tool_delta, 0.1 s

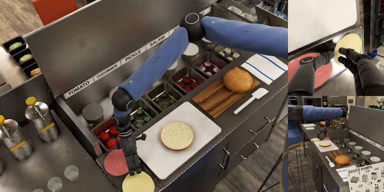R -132 1238 606, 12 89 -44, 24 -46 -85, 11, tips 0 -16 176, 15 17 178, -15 17 178. Base. Camera 1369, -5 77 64, 100 7 0

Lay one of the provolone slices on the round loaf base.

R500504502500500500507t500493503i500500500m500500500 B500500500
